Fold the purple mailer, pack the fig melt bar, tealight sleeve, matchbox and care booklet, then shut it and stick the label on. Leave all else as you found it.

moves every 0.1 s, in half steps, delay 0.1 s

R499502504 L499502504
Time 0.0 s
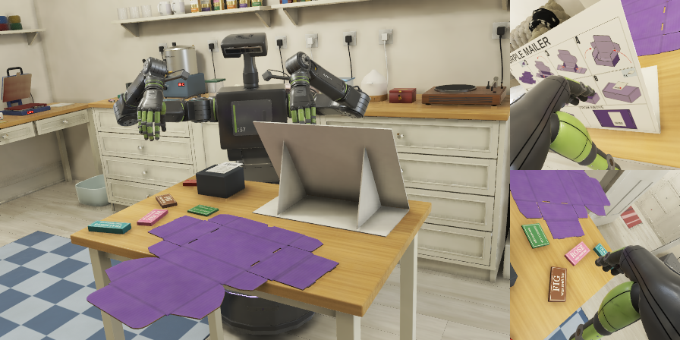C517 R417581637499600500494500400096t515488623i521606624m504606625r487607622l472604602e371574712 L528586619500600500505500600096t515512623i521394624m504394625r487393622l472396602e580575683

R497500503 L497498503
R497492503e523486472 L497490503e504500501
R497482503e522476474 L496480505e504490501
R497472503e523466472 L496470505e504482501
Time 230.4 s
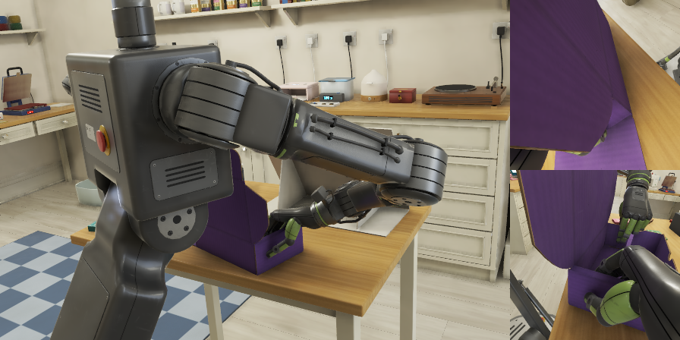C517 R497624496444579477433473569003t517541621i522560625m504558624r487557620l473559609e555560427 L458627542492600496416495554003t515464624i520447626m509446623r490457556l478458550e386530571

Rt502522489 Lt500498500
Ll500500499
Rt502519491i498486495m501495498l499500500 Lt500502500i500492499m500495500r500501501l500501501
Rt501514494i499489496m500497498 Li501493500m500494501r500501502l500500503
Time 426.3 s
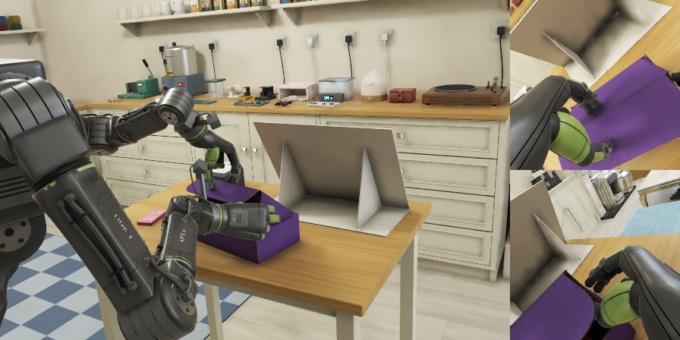C517 R495608508527544586595500470016t515531624i524563626m507563626r490541563l478540558e457596400 L473592529496600496430495428047t515484624i524422625m507422625r490460566l479461559e395563555

R488490477500498500500r500500502l501500501
R495492475t500498500i500502500m500502500e509488471
R506498468503496500500r500499501e515480460
R517502462504494498500t500497500i500502500m500502500l500499501
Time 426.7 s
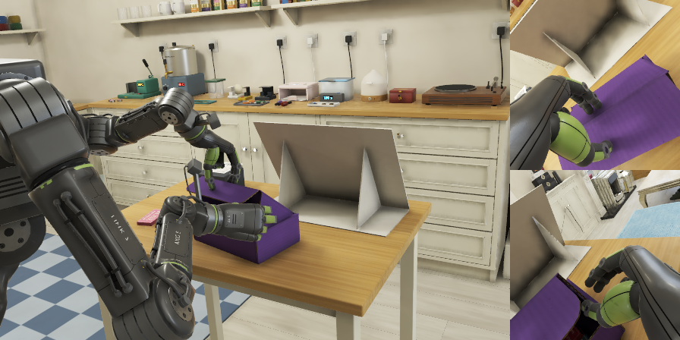C517 R493606503526544586596500471018t515530624i524563626m507564626r490541565l479540559e457594395 L473592529496600496430495428047t515484624i524422625m507422625r490460566l479461559e395563555

R522502461504492498500
R519500469501492498500
R514494486494490498500
R510490506487486497500
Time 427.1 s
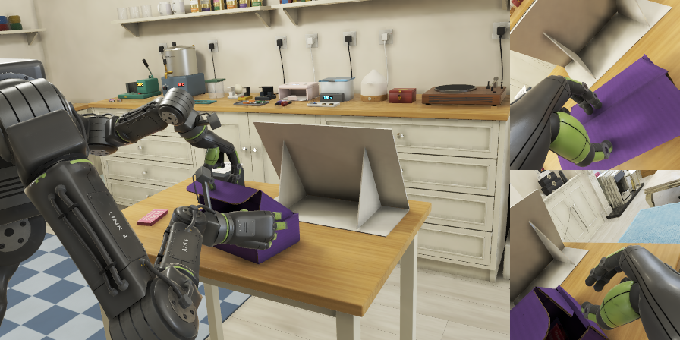C517 R498607495522542588597500476022t515528624i524565626m507565626r490540566l478539560e460589385 L473592529496600496430495428047t515484624i524422625m507422625r490460566l479461559e395563555

R513484519481478495500
R515482523475474495500
R516482521475474495500
R515486520475472495500
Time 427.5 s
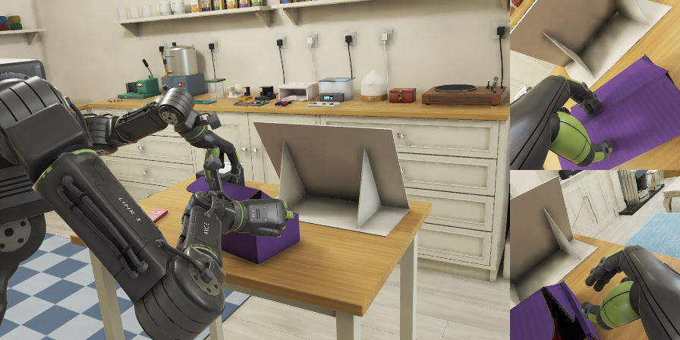C517 R501604499509555583600494493022t515528624i524565626m507565626r490540566l478539560e469582385 L473593529496600496430495428047t515484624i524422625m507422625r490460566l479461559e395563555

R515488520475472495500
R515488520475472495500
R512492520477470496500e547448519
R512496520477470496500
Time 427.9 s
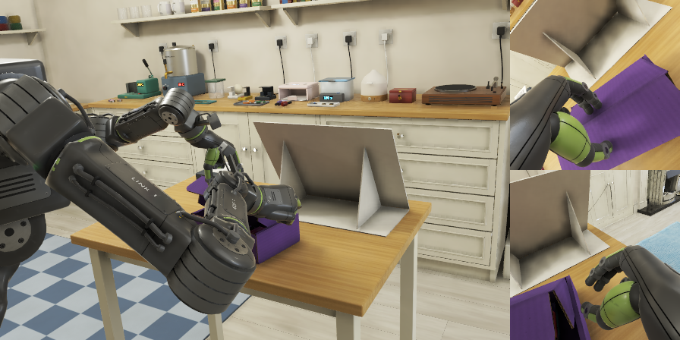C517 R504603503494569572598492516022t515528624i524565626m507565626r490540566l478539560e479573387 L473592529496600496430495428047t515484624i524422625m507422625r490460566l479461559e395563555

R510500519478470495500
R506502521478470495500
R502504523478470495500
R498508524480470493500
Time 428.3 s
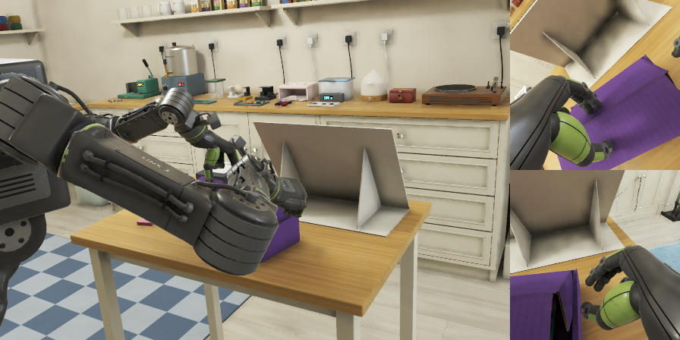C517 R506604507481580557592494539022t515528624i524565626m507565626r490540566l478539560e487563392 L473592529496600496430495428047t515484624i524422625m507422625r490460566l479461559e395563555

R495512525480470493500
R491512526478470495500
R488510524481474495500
R489508519485480496500
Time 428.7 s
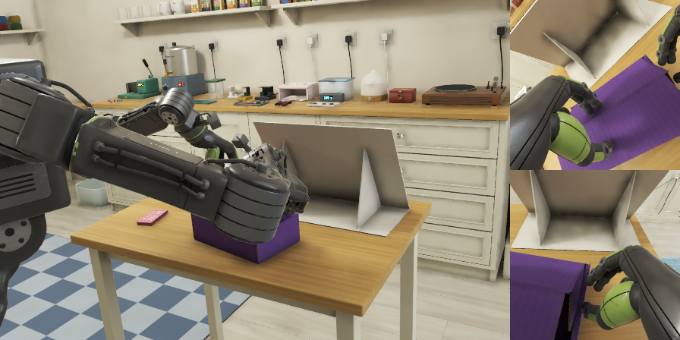C517 R505607512473588539580498559022t515528624i524565626m507565626r490540566l478539560e492557401 L473592529496600496430495428047t515484624i524422625m507422625r490460566l479461559e395563555

R493504512491488498500
hold
R496498499i500501500 Lt500500501
hold
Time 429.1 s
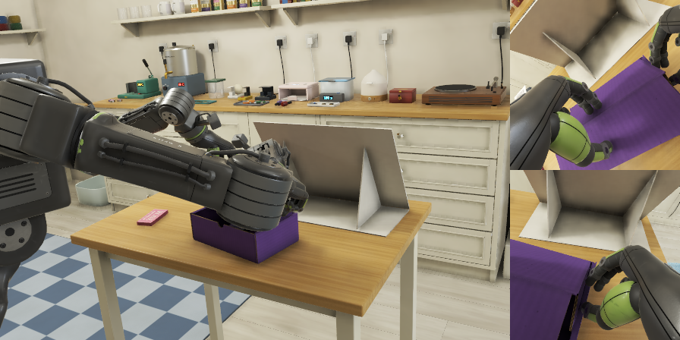C517 R504609514472591532576501565022t515528624i524565626m507565626r490540566l478539560e494555406 L473592529496600496430495428047t515484624i524422625m507422625r490460566l479461559e395563555

R497500500
R496514502
R495526503
R493528502500498500500 Lt500500499
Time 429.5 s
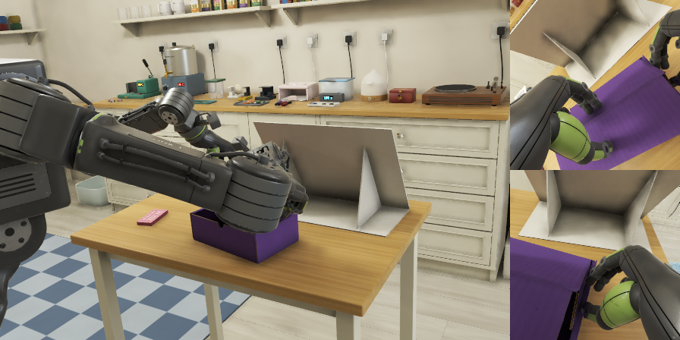C517 R504611514472591532576500565022t515528624i524566626m507565626r490540566l478539560e493556406 L473592529496600496430495428047t515484625i524422625m507422625r490460566l479461559e395562555

R496522502
R497510500
hold
hold
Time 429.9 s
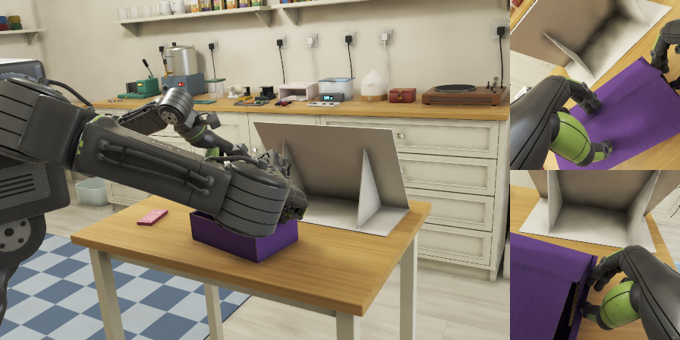C517 R504614514472590532575500566022t516528624i524566626m507565626r490540566l478539560e493558406 L473592529496600496430495428047t515484624i524422626m507422625r490460566l479461559e395562555

hold
L494504500506500492500
Rt498501500 L492508501516498484500e486506507
L489512501521498478500e484508507
L489516501525498477500
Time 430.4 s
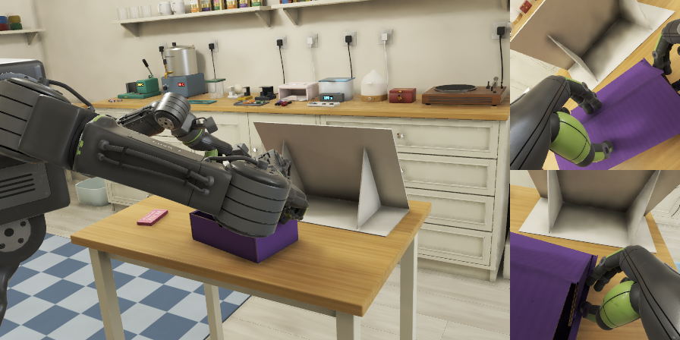C517 R504614514471590532575500566022t516528624i524566626m507565626r490540566l478539560e493558406 L472593530502600502431503428047t515484624i524422626m507422625r490460566l479461559e394563556

Rt497501500 L493520502526498475500
R496508502 L497522503525500477500
Rt497500500 L502526507521500478500
R497508500 L507528511516500484500
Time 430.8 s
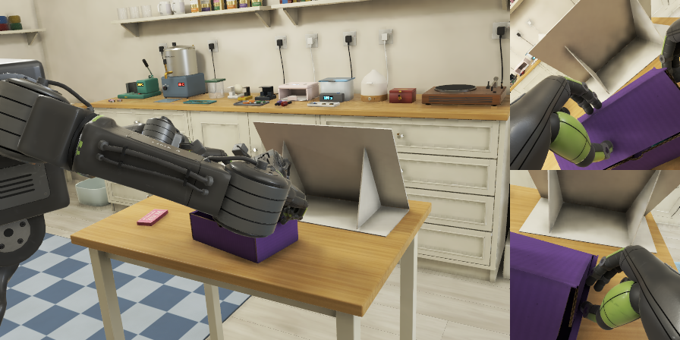C517 R503614514471590532575500566022t516528624i524566626m507565626r490540566l478539560e493558407 L472597530519596521434528430047t516484624i524422626m507422625r490460566l479461559e390567556

Re500498503 L511528517
L513528519t499499501
L507526514504500495500
L497522503509500492500t501497501
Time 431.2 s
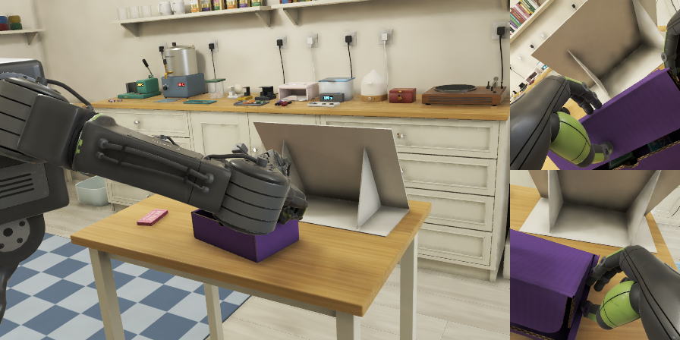C517 R503614514471590532575500566020t516530624i524566626m507565626r490540566l478539560e493557407 L475602533526593527436537433049t514486624i524422625m507422625r490460566l479461559e389569555

Rt497498501 L492518494513500488500t502496500
Rt496497501i500499500 L491518492514498486500i500502500m500501500e498512493
Rt496496501 L491516492516500484500t502492499i499504500m500504499r500500498l500500499
L492514494514500486500t502493499r500500497l500500497
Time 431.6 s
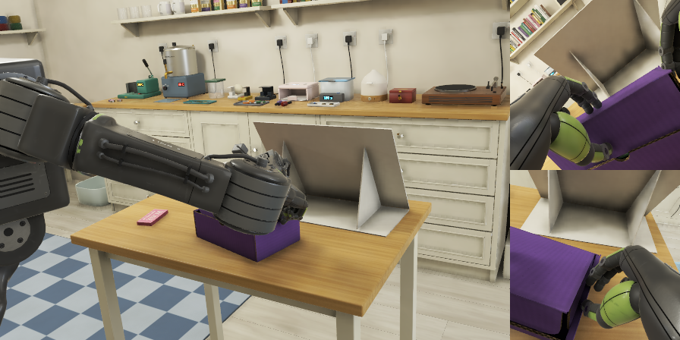C517 R503614514471590532575500566019t516531624i524565626m507565626r490540566l478539560e493557407 L474607533532588535440547436050t513486625i524422626m507421626r490460566l479461559e388572554

Rt496495501 L494510495508500491500t502493499i500505499m500505499
Ri500501500 Li500504499r500500497l501500497
Rt496494501 Lt501496500m500503500r500500497
Lt501497500i500502500l500499498
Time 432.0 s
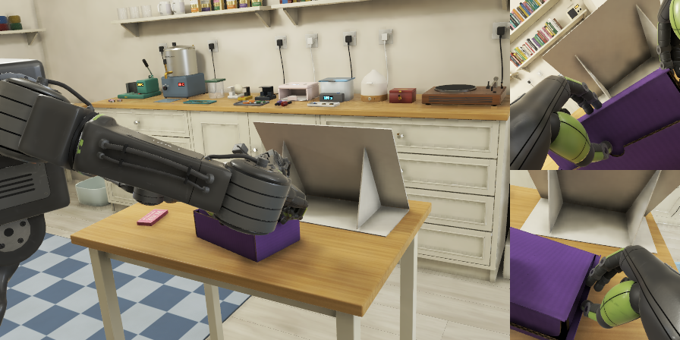C517 R504614514471590532575500566019t515530624i523565626m507565626r490540566l478539560e493557407 L473608532539583540443556440047t514484624i524423625m507422625r490460563l479461556e387574553

Rt496494500 Lt501499500i500501500m500502500r500499499l500499499
L492500494496500505500r500499501l500500501
Rt496493501 L488500487489500509500t501499500
Rt496494501 L484500484487500512500t501499500m499502499r500500502l500501502
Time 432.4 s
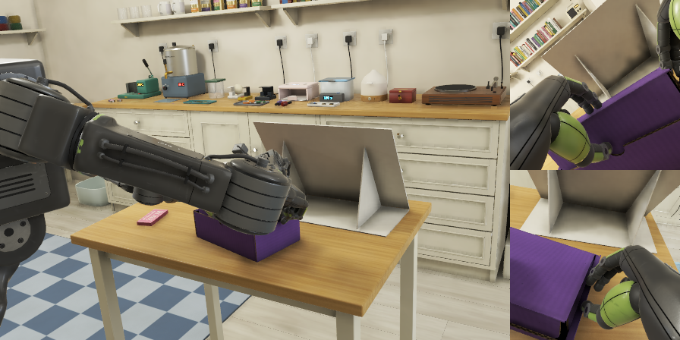C517 R504614514471590532575500566021t515529624i523566626m507565626r490540566l478539560e493557407 L473608531538584539442554439048t514485624i524422625m507422626r490459561l479460555e387574553

L486500483486500514500t501500500i499500500m500501500r500500502
L489502488483500517500l500500502
L495500493480500517500i500501500r500500502
L497500497480500517500m500503499l500500502
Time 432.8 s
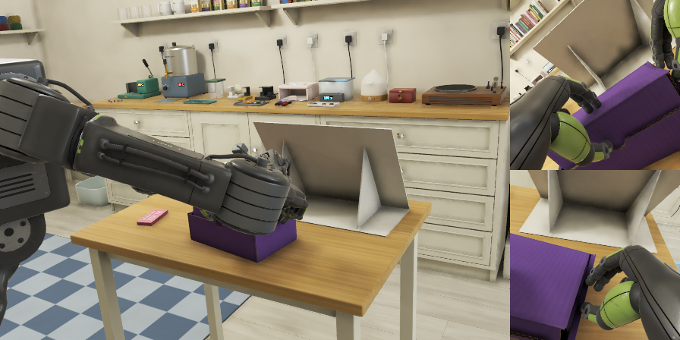C517 R504614514471590532575500566022t515528624i523566626m507565626r490540566l478539560e493557407 L470609528529591530438542434049t515484624i523421625m506420626r490459563l478461557e387574553

Rt497496500 L498500499484500516500m500504499r500500502
Lm500505499
L497500497497502503500m500506499r500501501l501500501
hold
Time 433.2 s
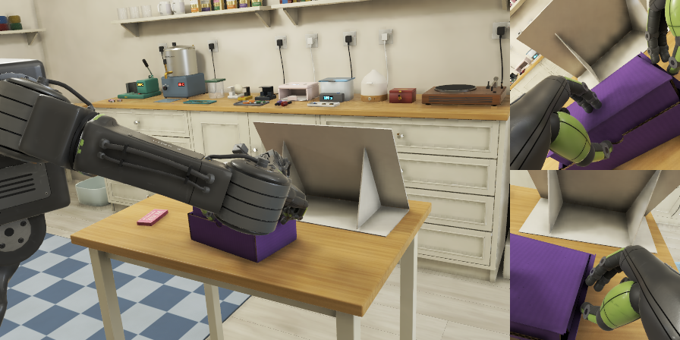C517 R504614514471590532575500566023t515527624i523566626m507565626r490540566l478539560e493557407 L470609528519596521434528430049t515484624i524422625m506419626r490459565l478461559e387573553

Lm500506499
R497504497t497497501 L497502500499500502500m500506499
R500490494 L497504500491500508500i500501500m500507499e505492504
R505474491 L497506500483498514500
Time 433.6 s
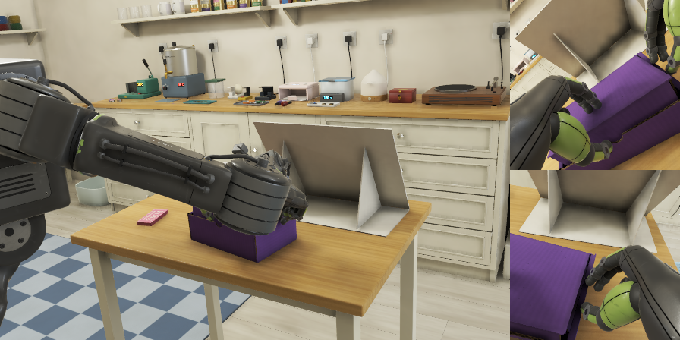C517 R504614514471590532575500566023t515528624i523566626m507565626r490540566l478539560e493557407 L469609528519596520434527430048t515484624i524422625m507421625r490460566l479461560e387573553

R514458486t500501500 L497506500479498519500m499505499
R522452477t502503500 L497510500480500520500
R526452472 L497518500483502517500i500499500
R523456475t502502500 L497524500485500511500m500501500
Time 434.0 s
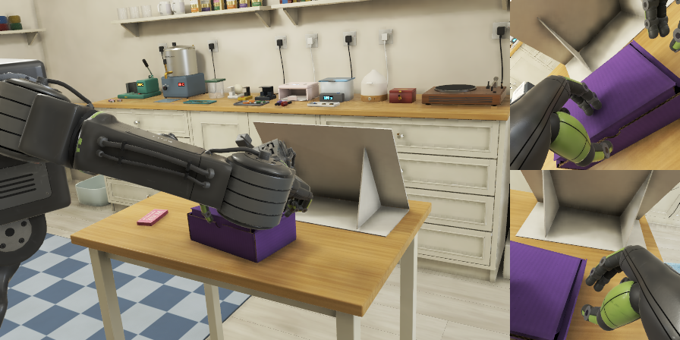C517 R507607511472591532575500566024t513526625i523566626m507565626r490540566l478539560e494553403 L469611527506600507432509427045t515484624i524423625m506425624r491460566l479461560e388571554

R513472485 L497516500492500506500m500497501
Li500501500m501496501
hold
Lm500498500
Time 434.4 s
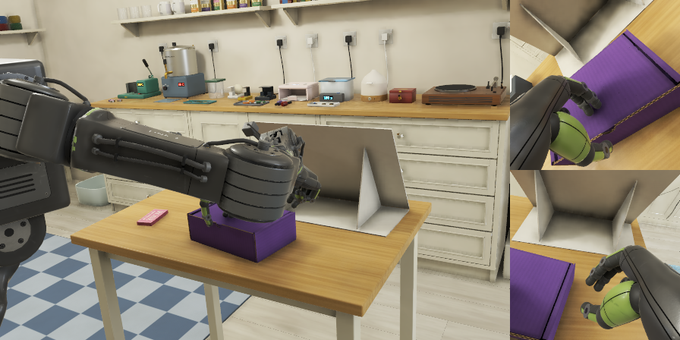C517 R510601507472590532575500566022t515528625i523566626m507565626r490540566l478539560e495550400 L469614527500600500431500427047t515484624i523421625m506424625r490460566l479461560e388572553

R499498502 Li500502500
Lm500498501
L496498499m500498501
L496492499
L497486500
L497478500i500499500
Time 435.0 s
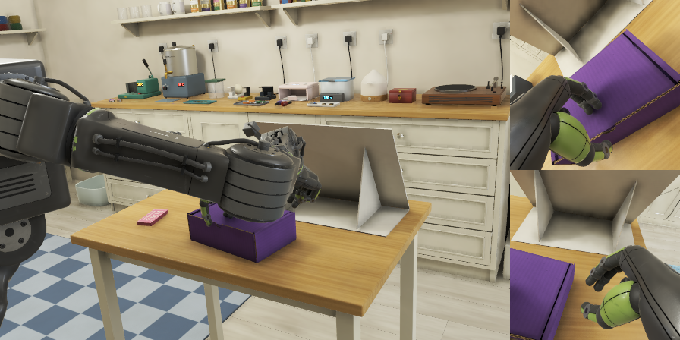C517 R511601508472590532575501566022t515528625i523566626m507565626r490540566l478539560e495550400 L469613527500600500431500427047t515484624i523423625m506422626r491460566l479461560e388572553

L497464500m500501500
L497452500e514476509
L497446500
L497448500
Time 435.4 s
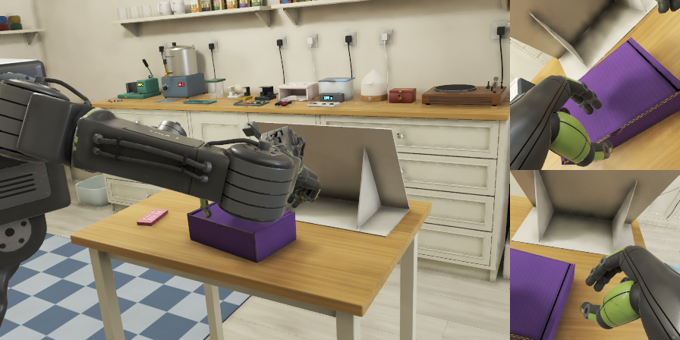C517 R510601508472590532575500566022t515528625i523566626m507565626r490540566l478539560e495550400 L469606527500600500431500427047t515484624i523422625m506422626r490460566l479461560e390569555

L497466500
hold
hold
hold
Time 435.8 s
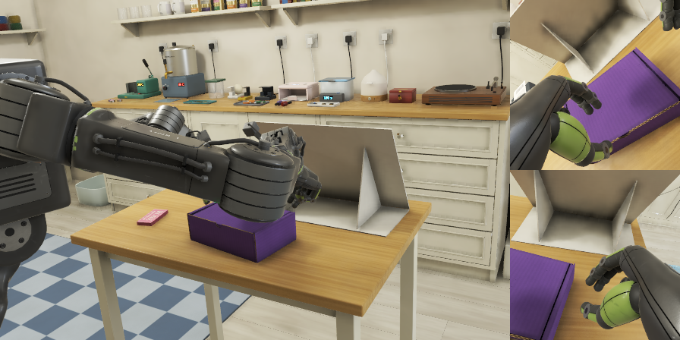C517 R511601508472590532575500566022t515528625i523566626m507565626r490540566l478539560e495550400 L469599527500600500431500427047t515484624i523422625m506422626r491460566l479461560e392566555

B499502500
B496510501
B492520502
B489531504
B485540505
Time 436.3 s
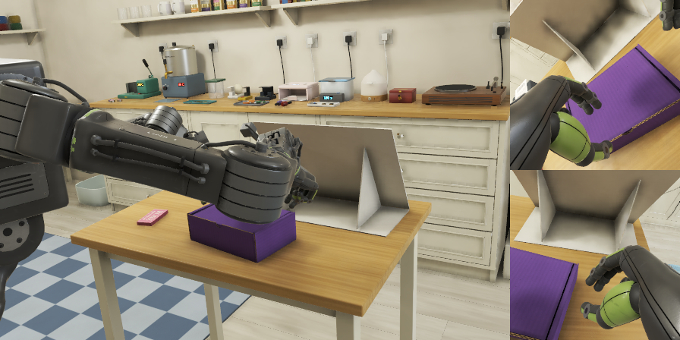C517 R508602509471590532575501566022t515528625i523566626m507565626r490540566l478539560e491550403 L466600529499600500431500427047t515484624i523422625m506422626r490460566l479461560e387566558

B482549506
B480554507
L500498497 B478558508
B477560507
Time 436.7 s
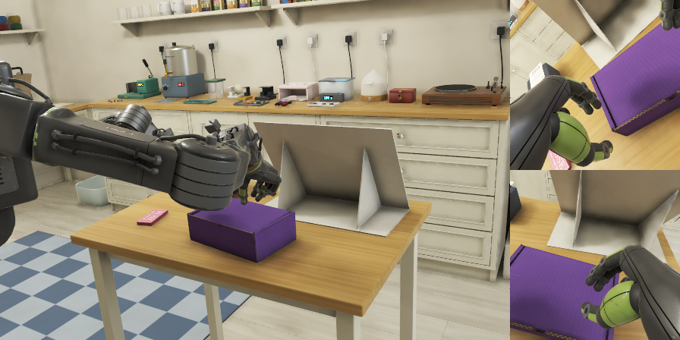C517 R487601524471591531574500568022t515528625i523566626m507565626r490540566l478539560e473550416 L444599542500600500433500426047t515484624i523422625m506422626r491460566l479461560e366566569

B477561507
B478559507
B479556508
B480553507
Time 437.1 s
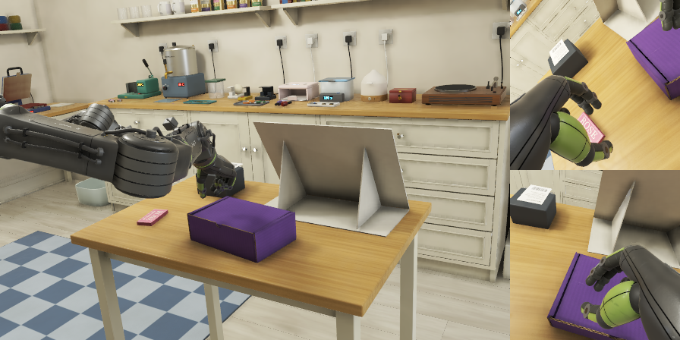C517 R461601541470591530572500569022t515528625i523566626m507565626r490540566l478539560e450550432 L418599558500600500434500424047t515484624i523422625m506422626r491460566l479461560e340566583

B483546506
B486537504
B490527503
B494517502
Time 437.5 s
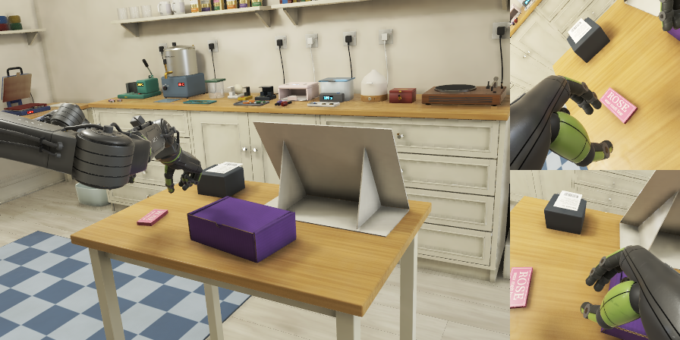C517 R440601554470591530571500570022t515528625i523566626m507565626r490540566l478539560e432550445 L397599570500600500436500423047t515484624i523422625m506422626r491460566l479461560e319566594

hold
B500503498
B500506493
B500512488
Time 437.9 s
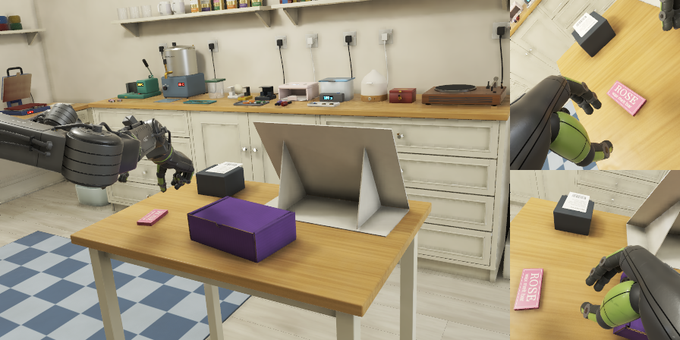C517 R436602556470591530571501571022t515528625i523566626m507565626r490540566l478539560e427550448 L393600573500600500436500423047t515484624i523422625m506422626r490460566l479461560e315566596

B501517484
B501523480
B501528475
B502532470
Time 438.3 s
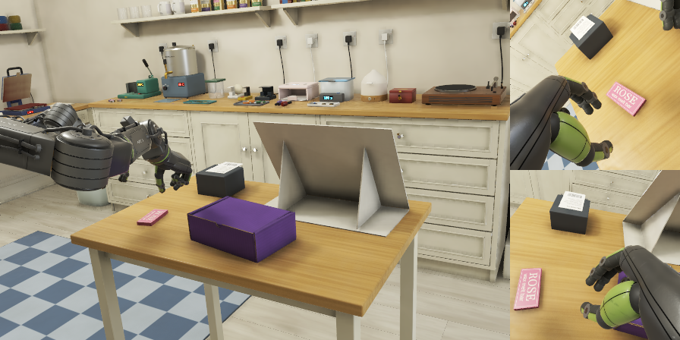C517 R435601555471590531574500567022t515528625i523566626m507565626r490540566l478539560e421550448 L392599574500600500432500426047t515484624i523422625m506422626r490460566l479461560e315566601

B503536466
B503541462
B503545458
B506549453
